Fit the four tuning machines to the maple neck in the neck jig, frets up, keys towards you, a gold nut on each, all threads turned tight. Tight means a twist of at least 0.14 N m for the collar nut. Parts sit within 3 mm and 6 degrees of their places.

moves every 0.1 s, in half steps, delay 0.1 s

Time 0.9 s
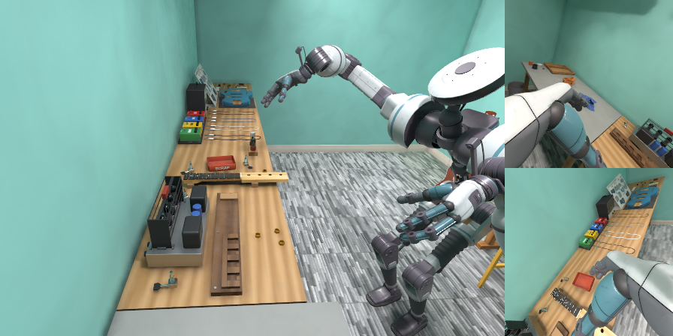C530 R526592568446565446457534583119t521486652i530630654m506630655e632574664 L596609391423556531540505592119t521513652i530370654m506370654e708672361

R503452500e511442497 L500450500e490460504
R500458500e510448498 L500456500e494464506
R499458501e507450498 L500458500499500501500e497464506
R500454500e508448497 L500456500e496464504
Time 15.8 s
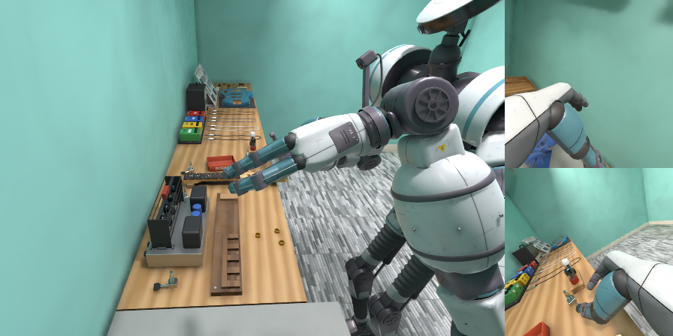C530 R518667584431557545554500584017t521531653i523584654m508554593e645662572 L505559359430556544555505583119t521514652i530370654m506370654e610627323

Re477462564
Re474460561
Re474458558
Re474460553
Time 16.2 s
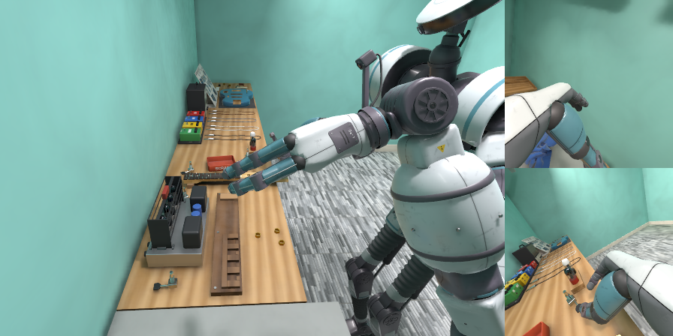C530 R518667584431557544554500584017t521531653i523584654m508554593e641654585 L505559359430556544555505583119t521514652i530370654m506370654e610628323

hold
hold
R500500500499500499500
hold
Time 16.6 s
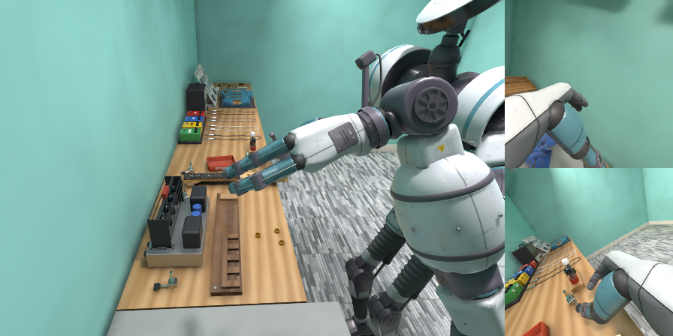C530 R518667584431557544554500584017t521531653i523584654m508554593e637649592 L505559359430556544555505583119t521514652i530370654m506370654e610628323

hold
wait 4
R488504513500502500500t500503500i500498500e498512487
R474510525500504500500t500504500i500497500m500500499e498528465
R467516535500508500500t501514497i502487497m500500496e495544442
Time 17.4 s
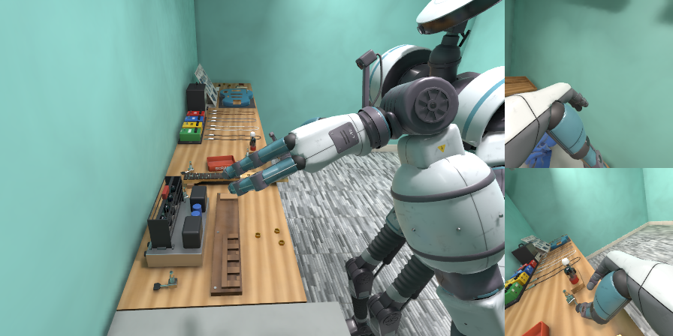C530 R517668585432558544554500584016t522532653i523584654m508554593e637650591 L505559359430556544555505583119t521514652i530370654m506370654e610627323

R463516542501512501500t500501500i500499500m500500499e489552428
R460520545501512501500t500506499i500494499m500500499e482552421
R458518543501510501500t499494502i499506502m500500502e476546421
R461518537e476536433
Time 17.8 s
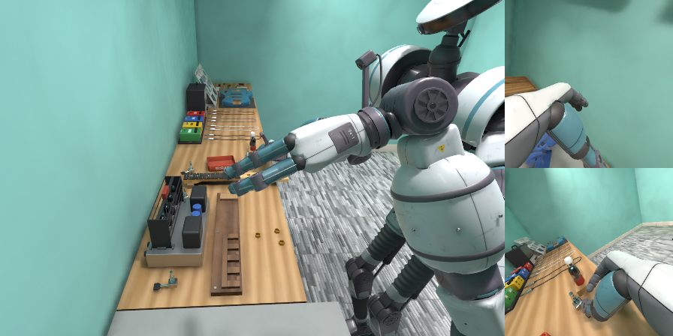C530 R510671593435558549560500580006t522539652i524577654m508554591e635660577 L505559359430556543555505583119t521514652i530370654m506370654e610627323

R465516530e479528447
R474512522t500498500e484520462
R480508514e487512473
R490504507
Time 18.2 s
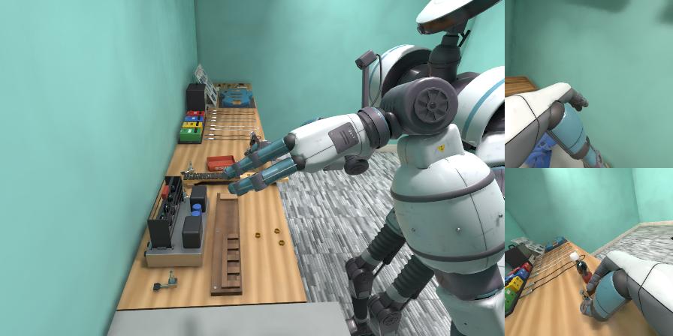C530 R501675601436558551562500578012t521535654i523581655m508554593e630666565 L505559359430556543555505583119t521514652i530370654m506370654e610628323

R496500501
hold
hold
Rt500502500i500498500
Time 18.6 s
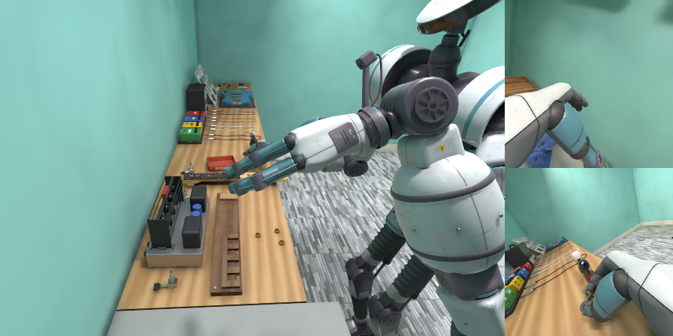C530 R500675602436557551562500578013t521535653i523581655m508554593e629667564 L505559359430556544555505583119t521514652i530370654m506370654e610627323

Rt500506500i500495500
Ri500495500
Rt500505500i500494500
Rt500505500i501494500
Rt500504500i501494500
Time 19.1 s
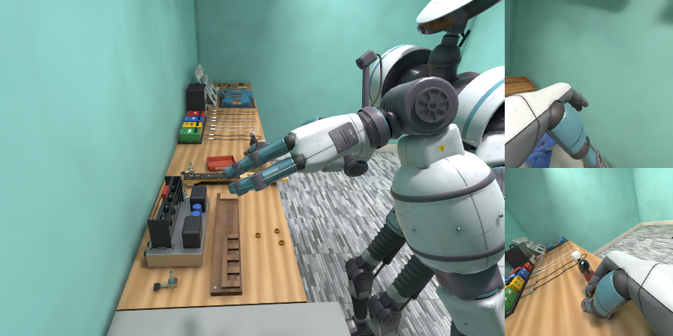C530 R500675602436557551562500578003t521541653i524575655m508554593e629667564 L505559359430556544555505583119t521514652i530370654m506370654e610627323

Rt500505500
Rt500503499i500496499
Rt501507497i501492497m500500497
Rt501510496i502489496m500499496
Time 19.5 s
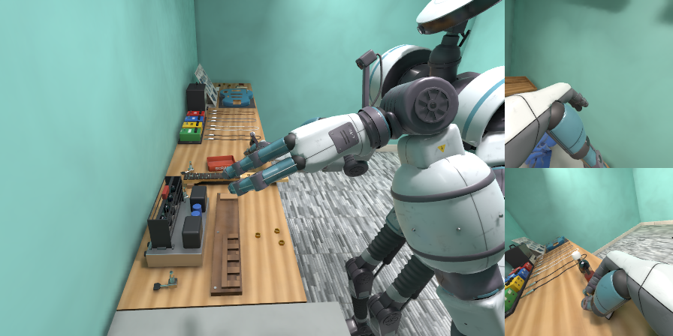C530 R500675602436557551562500578001t521542654i524573656m508554593e629667564 L505559359430556544555505583119t521514652i530370654m506370654e610627323

R500496500
R500476500t501511497i502490497m500500496
R500450497m500500496e490508482
R497426486499498501500m500500496e485514466
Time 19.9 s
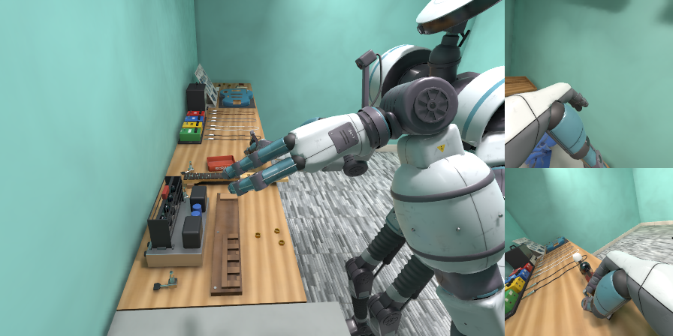C530 R500672602436557551562500578000t521543653i525571655m508554587e629667564 L505559359430556543555505583119t521514652i530370654m506370654e610627323

R498416470499494501500m500500496e483508478
R496424443499488501500e487502493
R496446418499482501500m500500496e496502493
R494470403497478500500e503506486
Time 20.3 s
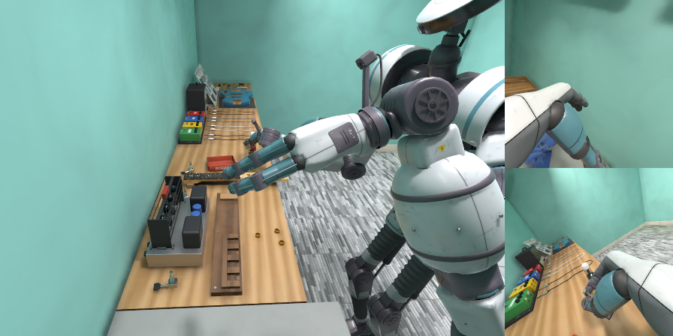C530 R499655593432558546557501582000t521543653i525572655m509554583e626668560 L505559359430556543555505583119t521514652i530370654m506370654e610627323

R493486398497476500500m500501497e508508483
R492496395496474501500e510508481
R494500394496474501500e511508480
R494502394496476501500e507508479
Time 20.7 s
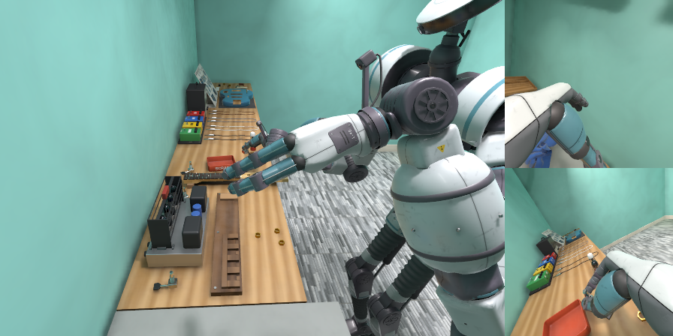C530 R498652570425558532541504591000t521543653i525572655m509555579e626670556 L505559359430556543555505583119t521514652i530370654m506370654e610627323

R492502395496476501500e504508479
R492500395494474500500e501506479
R492502395496474499500e498506479
R491502394496474499500e494506477
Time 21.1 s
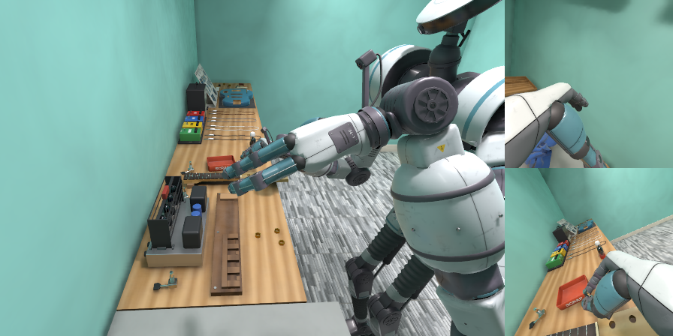C530 R496652547421559516524506597000t521543653i525572655m509555579e627671551 L505559359430556543555505583119t521514652i530370654m506370654e610627323

R491502394494474500500e492506476
R491498397494474500500e490506476
R491500397496474499500e488506475
R492502395496474499500e487506473
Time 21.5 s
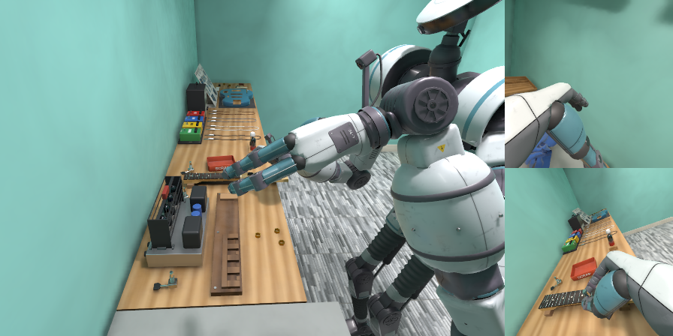C530 R494652523419559500506509599000t521543653i525572655m509555579e625673546 L505559359430556543555505583119t521514652i530370654m506370654e610627323

R491500394494476500500e484504473
R490500396494476500500e481504473
R490500396496474499500e480504472
R491502397496474499500e474502478
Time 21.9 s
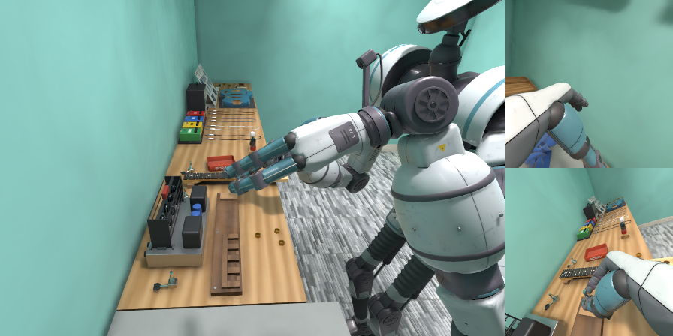C530 R492652499421559484488512599000t521543653i525572655m509555579e621674539 L505559359430556543555505583119t521514652i530370654m506370654e611627323

R490500396496474499500t502511497m500501499e464498488
R490500396496474499500e463498484
R490500396496474499500e467500474
R490502396494474497500e459496480
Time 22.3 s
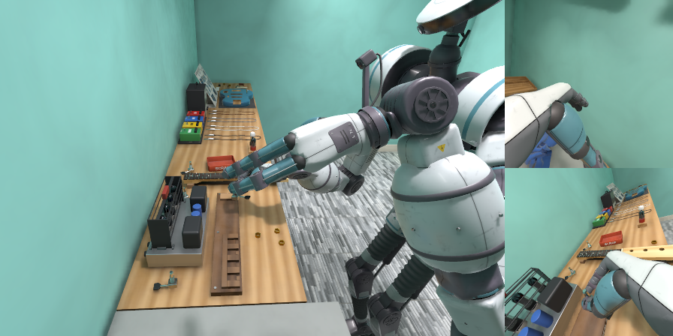C530 R490653476426560468470514595000t522543653i525572655m509556579e614674534 L505559359430556543555505583119t521514652i530370654m506370654e610627323

R491500394496474496500e454492481
R490500396497474497500e440486493
R490502398497474497500e435484498
R489520411497478497500e455490492
